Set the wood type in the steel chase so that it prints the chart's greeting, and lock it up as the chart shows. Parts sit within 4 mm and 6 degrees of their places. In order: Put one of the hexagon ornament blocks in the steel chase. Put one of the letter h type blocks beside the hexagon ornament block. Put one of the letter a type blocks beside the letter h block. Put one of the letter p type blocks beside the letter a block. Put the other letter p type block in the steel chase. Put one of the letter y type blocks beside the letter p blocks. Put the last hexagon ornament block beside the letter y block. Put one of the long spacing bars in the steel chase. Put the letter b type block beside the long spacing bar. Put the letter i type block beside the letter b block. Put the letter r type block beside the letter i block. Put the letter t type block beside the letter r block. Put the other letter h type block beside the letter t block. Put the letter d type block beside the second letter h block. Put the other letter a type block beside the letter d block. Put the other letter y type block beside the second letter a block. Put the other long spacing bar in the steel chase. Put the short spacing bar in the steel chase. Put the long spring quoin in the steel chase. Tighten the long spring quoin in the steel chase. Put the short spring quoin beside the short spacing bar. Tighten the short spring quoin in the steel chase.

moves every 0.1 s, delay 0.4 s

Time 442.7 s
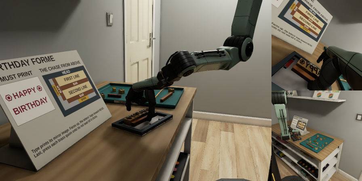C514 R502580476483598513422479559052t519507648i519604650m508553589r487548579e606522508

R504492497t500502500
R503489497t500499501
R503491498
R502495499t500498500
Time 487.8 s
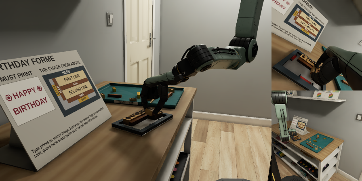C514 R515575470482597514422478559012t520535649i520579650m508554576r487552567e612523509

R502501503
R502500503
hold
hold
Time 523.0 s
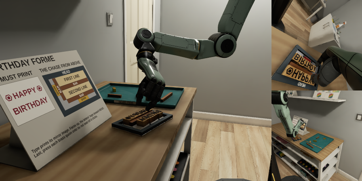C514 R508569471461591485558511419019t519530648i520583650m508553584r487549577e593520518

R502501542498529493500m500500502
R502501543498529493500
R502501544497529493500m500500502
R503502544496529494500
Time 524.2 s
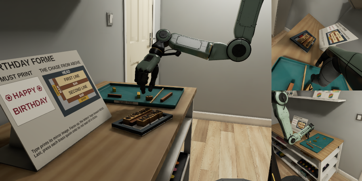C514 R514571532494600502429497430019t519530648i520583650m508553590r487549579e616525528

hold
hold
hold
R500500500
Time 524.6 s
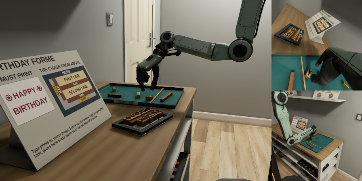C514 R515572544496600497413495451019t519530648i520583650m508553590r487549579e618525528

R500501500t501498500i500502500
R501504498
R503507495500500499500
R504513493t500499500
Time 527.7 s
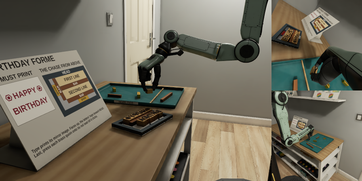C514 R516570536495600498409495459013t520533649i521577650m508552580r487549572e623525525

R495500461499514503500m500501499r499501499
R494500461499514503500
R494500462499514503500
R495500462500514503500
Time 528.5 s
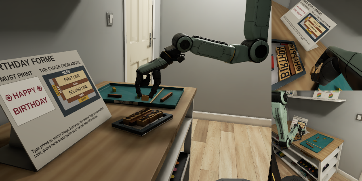C514 R510569501487599501401487503014t520533649i521577650m508554576r486551568e631525525

R493503451500517502500
R493504451501518502500
R493503454501517502500
R493503457501515502500
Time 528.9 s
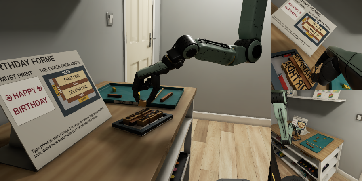C514 R507570480483598505406482529014t520533649i521577650m508554576r486551568e618525519

R495502468501512502500
R497500479500508501500
R499500490
hold
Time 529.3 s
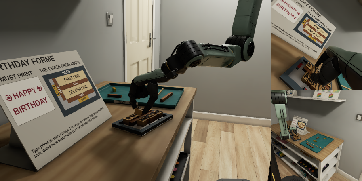C514 R503572459481597512418478552014t520533649i521577650m508554576r486551568e603520500

hold
R500500500500500500500
hold
hold
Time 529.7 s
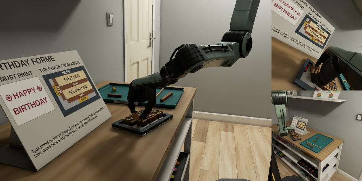C514 R502572453481597514422477558014t520533649i521577650m508554576r486551568e598517494

R500502501500501500500
R500506501
R500510501500501499500
R500513501500502499500
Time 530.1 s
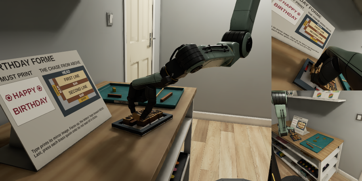C514 R502572453481597514422477558014t520533649i521577650m508554576r486551568e598517494

R500513500
R500511500
R501507502
R502503503
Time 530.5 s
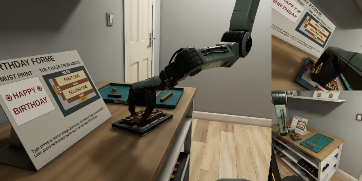C514 R502575454482597514423477559014t520533649i521577650m508554576r486551568e598516493

R503501503
R503501503
hold
hold
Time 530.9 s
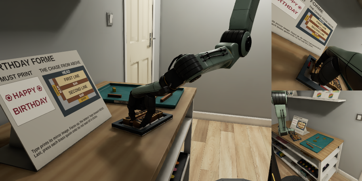C514 R503579454482597515423477560014t520533649i521577650m508554576r486551568e597516493

hold
Rt500505499i500495499
Rt500499500i500499500
Ri500501500
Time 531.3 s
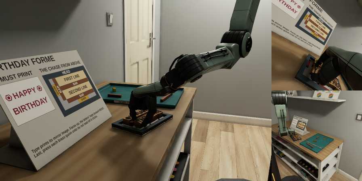C514 R503580455482597514423477560013t520533649i521577650m508554576r486551568e598517494

Rt500499500
Rt500499500i500501500
hold
Rt500497500i500503500
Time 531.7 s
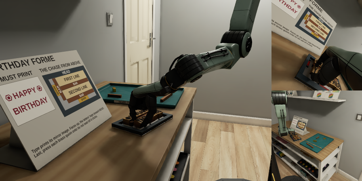C514 R504580455482597514423477560016t520532649i520579650m508554576r486551568e598517494

hold
Ri500501500
hold
R500496500t500498500
R500489500
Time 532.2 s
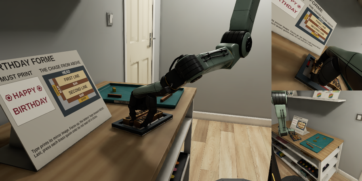C514 R504580455482597514423477560018t520531648i520581650m508554576r486551568e598517494

R500482502500499500500i500501499m500499503r500499502
R500477505500497500500t500501500m500499507r500499506
R499481512500493499500t500501500r501497508
R498490523500487498500m499500507r501498508
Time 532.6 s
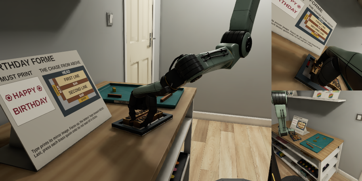C514 R503578455482597514423477560019t520529648i520581650m508554576r486551568e598517494

R499497532500481497500m499500506r501499506
R501498538500477497500m500499506
R503498540500476497500r500500502
R506499538500478497500m500500502
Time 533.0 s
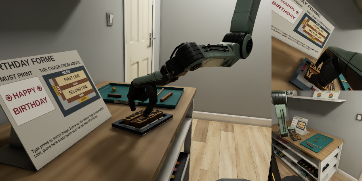C514 R503570457482598513420478555019t520529648i520582649m509553582r486550573e601519498

R508499536501479498500
R509499534501480498500
R510500533501482498500
R511501532501483499500
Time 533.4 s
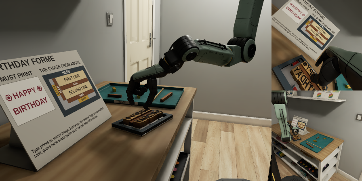C514 R504569475485599507404484522019t520530648i520583649m508552589r487548579e616525518

R512501531502483499500
R513501531502483498500
R514501532502483498500
R514501533502483498500
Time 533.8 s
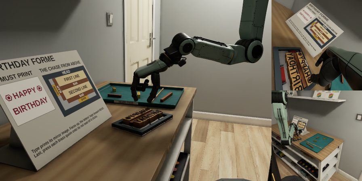C514 R509569490487599504401487492019t520530648i520583649m508552589r487548580e627526524

R515501534502483498500
R516503535503483498500
R517503536503483499500
R519502539503483499500
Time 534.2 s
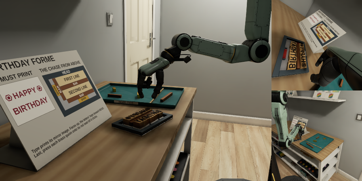C514 R515569504488599503406489466019t520530648i520583649m508552589r487548580e634525524

R520503541503482498500
R521504544503481497500
R522504547504480498500
R520503545504482498500
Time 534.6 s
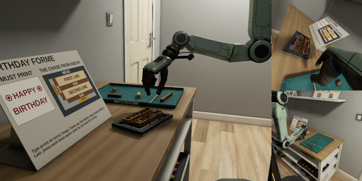C514 R522570520488599503419492442019t520530648i520583649m508552589r487548580e634525522

R518503540503484497500
R513503529503488498500
R508502518502493498500
R504501509502497498500
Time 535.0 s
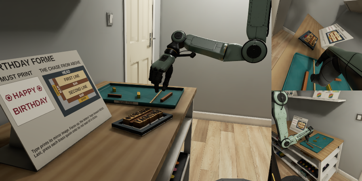C514 R532571540487599503439495421019t520530648i520583649m508552589r487548580e627526524

hold
R500500500
hold
Ri499500501
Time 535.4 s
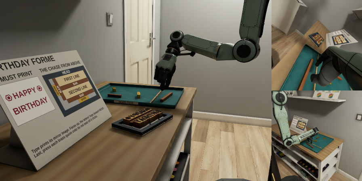C514 R537572550488599504451497413019t520530648i520583649m508552589r487548580e623525527

Rt499494502i499508501m500501504
Rt499473502i500528498m499510519r499502513
Rt499448493i502553487m497545544r497520541
Rt498442483i502558479m496586538r495571553
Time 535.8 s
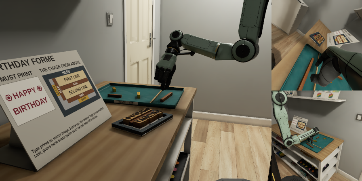C514 R537572551489599505452499413019t520530648i520583649m508552589r487548580e623525527

Rt498454478i507544478m498590516r496602529
Rt500474481i506522486m501560494r500587501
Rt502489490m501524492
Rt502496495m501508496r502513492
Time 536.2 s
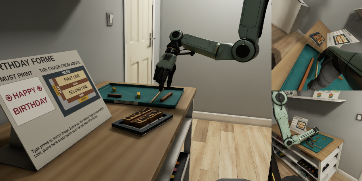C514 R537572551489599505452499413087t519493648i521623644m505576624r485556609e623525527

hold
Rt500501500i500499501m500499501r500499501
R501503499t500505503i500496504m500496504r500495505
R503507498t500502501i500499500m500499500
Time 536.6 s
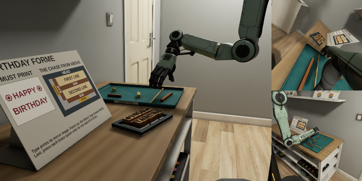C514 R537572551489599505452499413115t519456627i527655626m505654628r484655624e623525527

R504513498i501500500m500500501r500499500
R503518498t500502502i500498502m500498502r500499501
R502521499i500499501m500499501
R501521500t500501500i500501500r500501500
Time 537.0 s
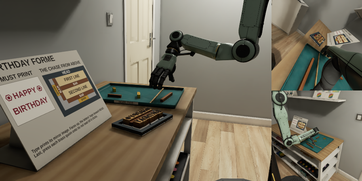C514 R538573551489599505452499413115t520459628i527652629m505652630r484652627e624525526

R501517500t500501501i500499502m500499501r500500501
R501512499t500502501i500499501m500499501
R500507500t500500501m500500501r500499501
R500502500t500501501i500499501m500499501
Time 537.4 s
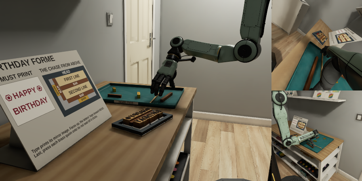C514 R539581550489599505452499413115t519461629i527652629m505652630r484651627e624526526

Ri500499501
hold
Rt500501501i500498501m500499501r500498501
Rt500504505i500495504m500496504r500494505
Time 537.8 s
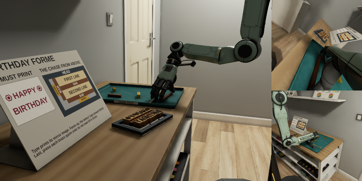C514 R539586550489599505452499413115t519461630i527651630m505651632r484651628e625526526

Rt500508507i500492507m500492507r500491507
Rt500511508i500490508m500490508r500490509
Rt500508506i500497503m500499500r500496503
Rt500499500i500500499m500501498r500498501
Rt500499499i500499499
hold
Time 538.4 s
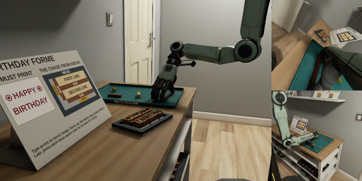C514 R539586550489599505452499413115t519468636i527644637m505643639r484643635e625526526

Rt500503501i500498501m500498501r500499501
Rt500505503i500497502m500497502r500498502
R500499500t500502501i500501501m500499502
Rt500499499i500503498m500497503r500498502
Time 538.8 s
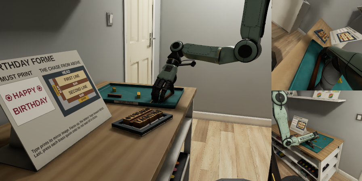C514 R539586550489599505452499413115t520469637i527643636m505644637r484641636e625526526

R500498500m500497504
R500494500m500495504
R500489500t500502501i500498501m500501499
R499483499t501500500i500501500m500499500
R499477496t501504503i500497503m500499501
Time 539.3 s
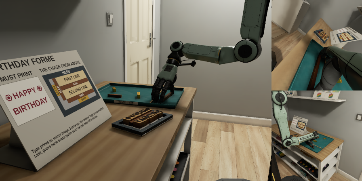C514 R539586550489599505452499413115t520471638i527644637m505642639r484639638e625526526

R497480487t500504503i500497503
R493489475500501499500i500495504
R490495463500502499500i500495504
R491497463499503500500i500499500m500499500
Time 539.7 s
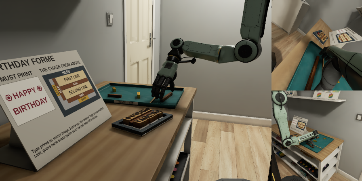C514 R539581550489599505451499413115t519471638i527644636m505640641r484638639e625526525

R496499480t500503500i500499500m500498500
R499500496499500501500t500500499i500498501m500499500
Rt500501500i500499501
Rt500503502i500497502m500499501
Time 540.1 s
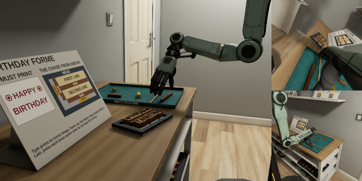C514 R536575537490599506450500414115t519475641i527639640m505638643r484638639e629526523

Rt500507503i500496502m500498501
R500499500
R500494501t501497500i500503498m500504497r500504497
R501489504501500501500t499485493i500511492m500511492r500507494
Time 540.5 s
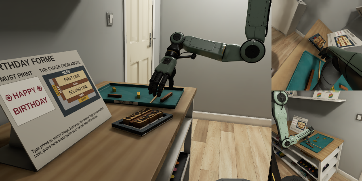C514 R535574535489599505449499414115t519476640i527638641m505636643r484638639e629526523

R503487511502499502500t497482489i500515489m500511491r500512490
R505489519502499504500t499486488m500511491r500510491
R507497527503499505500t501494494m500507495
R508505530504499506500t502498496
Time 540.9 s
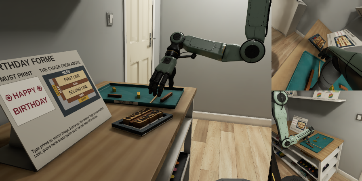C514 R535573535489599505449499414115t520480643i527637641m505637642r484640637e629526523

R506508523503499504500
R504506514502499502500
R502503506
hold
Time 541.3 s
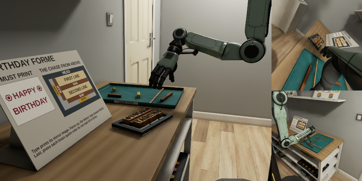C514 R537569543483598508450499413115t518463631i527650631m505649633r484651628e629525523

hold
hold
R500504500
R500509500
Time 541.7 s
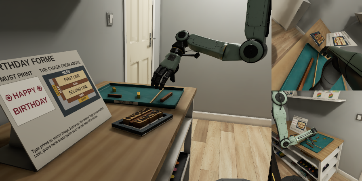C514 R539572550478597511452499413115t519462629i527650631m505651632r484651627e629525522

R500515500
R500519500
R500521500
R500520500
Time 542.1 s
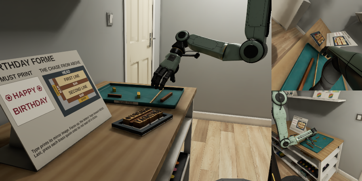C514 R539572550479597511451499413115t519462629i527650631m505651632r484651627e630525522

R500516500
R500510500
R500505500
hold
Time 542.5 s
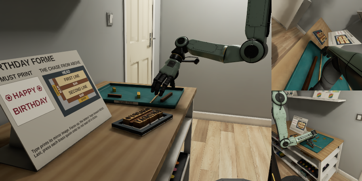C514 R539580550479597511452499413115t519462629i527650631m505651632r484651627e630525522

hold
hold
Rt500501503i500496503m500496503r500497503
Rt500505506i500493506m500493506r500493506
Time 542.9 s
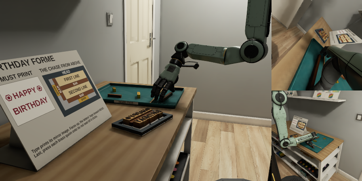C514 R539586550479597511451499413115t519462629i527650631m505651632r484651627e630525522

Rt500509508i500490509m500490509r500490508
Rt500511508i500490508m500490508r500489509
Ri500495504m500495504r500496504
Rt501499500i500496501m500499499r500496503
Rt501498497i500494502m500500498r500496503
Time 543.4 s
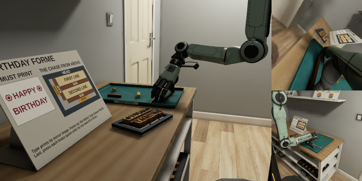C514 R539586550479597511451499413115t519465634i527645635m505646636r484647631e630525522

Rt500502499i500492503m500499499
Rt500506502m500498501
Ri500491505m500496503r500498501
Rt501506503i500489505m500495503r500496502
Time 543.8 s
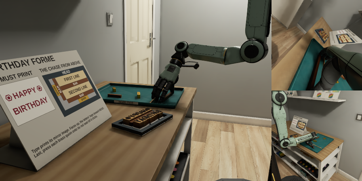C514 R539585550479597511451499413115t519469637i527641639m505639641r484639638e630525522

Ri500487506m500496503r500495503
R500500500
hold
Rt499502501i499488505
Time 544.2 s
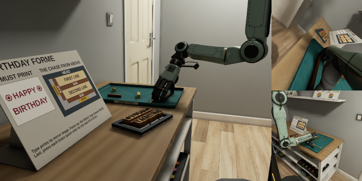C514 R539585550479597511451499413115t520473639i527641640m505635643r484635641e630525522

Rt498500500
Rt498498499i499489505
Rt499497498i499490505m500501500
R500499500t500497498i499491504
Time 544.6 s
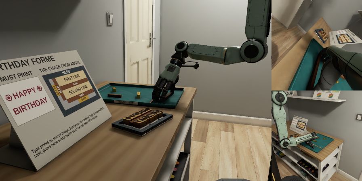C514 R539585550479597511452499413115t520475640i528642640m505634644r484631643e630525522

R500496501t500501500
R500491501t500504502i500491504m500499500
R499484499t499507503i500491504
R498477497i500489504m500498500
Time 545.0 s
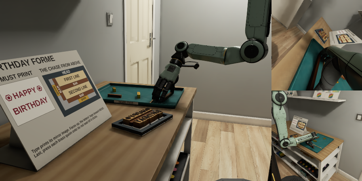C514 R539585550479597511451499413115t519470638i527640641m505634644r484631643e630525522

R493479490500501500500t499502501i499489505m500499500
R486487480500502500500t500498499i499489505m500501500
R481494470500502500500t500496498i499490505
R476497462500502501500t500497498i499491504m500502500
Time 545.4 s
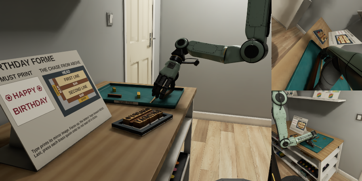C514 R539580550479597511451499413115t519474640i528641640m505634644r484631643e630525522

R474498457500503501500m500502499
R475499455499503501500t500502500m500501499
R478499453499502501500t499505502i500493503m500499500
R481500452499502501500t499508503i500491503m500497500
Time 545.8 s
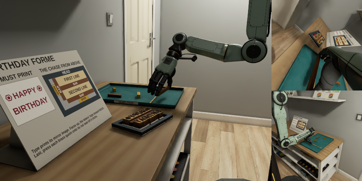C514 R530575537479597513448500414115t520470638i527639642m505634644r484631643e631525522

R483501451499503501500t499507503i500490504m500498501
R486501450499503501500t499503501i499489504
R490501449499503501500t500499499i499489505m500501500
R494503449499502501500t500497498i499490504
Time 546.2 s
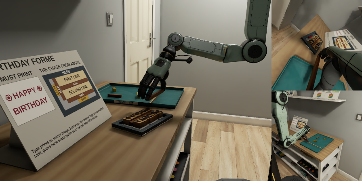C514 R521574520480597514445501416115t519472639i527640641m505635644r484631643e629526524

R497504448499502501500t500496498m500502499
R499504448499503501500
R501504450t499502501m500501500
R503504452499502501500t499508504i499491504m500498501
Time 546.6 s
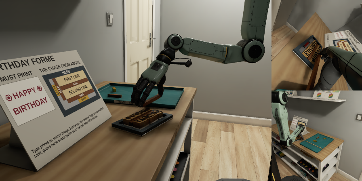C514 R515575495481597515441501419115t520472639i528641641m505634644r484631643e625526524

R503504460498502501500t499508504
R503503473498501500500t500506502i499490504
R501501486499501500500t500502500i499490504
R500500495t500499499i500490504m500501500
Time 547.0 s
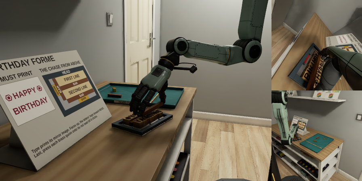C514 R515577472481597516437501422115t519471639i527639641m505635644r484631643e621525522

Rt499497498i500490504m500502499
Rt499497498i500492504
Rt499500499i499492503
R500501499502499501500t500504502i499492503m500499500
